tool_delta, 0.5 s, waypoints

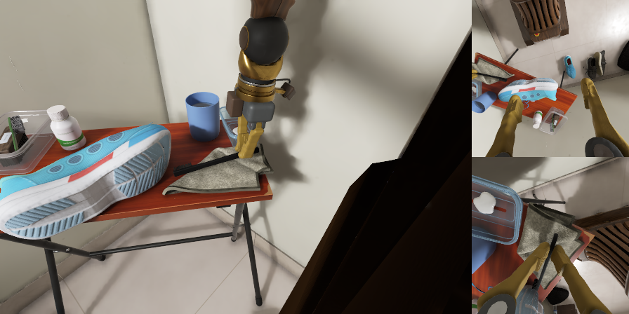R 22 310 388, -11 99 -2, 31 1 -95, 5. L -258 56 143, 0 100 0, -65 0 -76, 100. Camera 364, 1 65 76, 100 -1 0

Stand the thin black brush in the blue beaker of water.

R492437339507560483495 L500501500500500500500
